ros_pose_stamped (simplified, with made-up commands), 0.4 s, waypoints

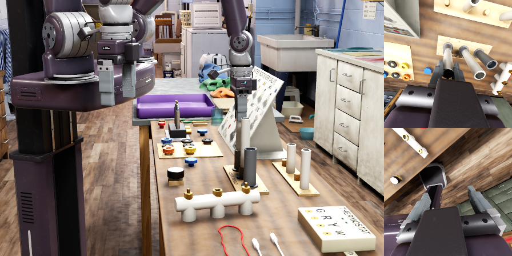R 232 -284 321, 0 0 -100, 0 -100 0, 94. L 384 226 182, 2 0 -100, 41 -91 0, 26. Base. Camera 759 -1335 527, -31 92 -23, 95 32 0
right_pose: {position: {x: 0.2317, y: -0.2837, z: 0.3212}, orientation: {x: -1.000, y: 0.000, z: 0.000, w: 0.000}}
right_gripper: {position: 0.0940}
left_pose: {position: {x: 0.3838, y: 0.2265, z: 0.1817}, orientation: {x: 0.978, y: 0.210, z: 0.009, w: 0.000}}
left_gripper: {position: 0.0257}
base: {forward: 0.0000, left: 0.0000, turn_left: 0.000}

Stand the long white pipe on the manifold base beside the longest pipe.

right_pose: {position: {x: 0.2326, y: -0.2833, z: 0.3212}, orientation: {x: -1.000, y: 0.000, z: 0.001, w: 0.000}}
left_pose: {position: {x: 0.3835, y: 0.2259, z: 0.1630}, orientation: {x: 0.978, y: 0.210, z: 0.007, w: 0.002}}
left_gripper: {position: 0.0000}
base: {forward: -0.0002, left: -0.0001, turn_left: 0.000}
